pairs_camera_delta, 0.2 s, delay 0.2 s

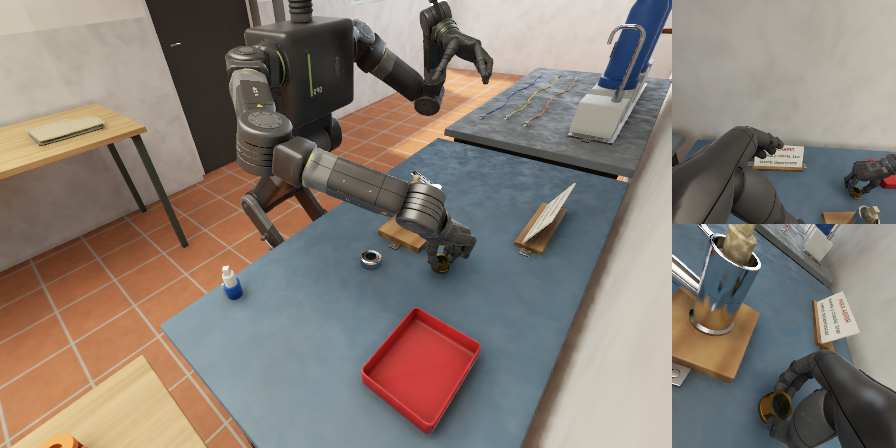R 233 79 727, 7 79 61, 82 -40 42, 27, tips 16 26 124, 24 68 125, 7 68 125, -10 43 56, -22 41 51. L 314 -377 838, -25 96 -13, -86 -15 49, 96, tips 15 12 123, 21 -106 124, 4 -106 125, -13 -107 122, -28 -104 102. Base. Camera 546, -7 -80 -60

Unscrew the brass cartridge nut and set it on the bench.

R: position x=+0 y=+5 z=+4 rotation rx=-0.1 ry=+0.0 rz=+0.0 grip=-15 thumb thumb_x=+1 thumb_y=+15 thumb_z=-4 index index_x=-1 index_y=-8 index_z=-2 middle middle_x=+0 middle_y=-7 middle_z=-2 ring ring_x=-1 ring_y=+0 ring_z=+1 little little_x=+0 little_y=+0 little_z=+0 | L: position x=+0 y=+0 z=+0 rotation rx=+0.0 ry=+0.0 rz=+0.1 | base forward=+0 left=+0 turn_left=+0.0
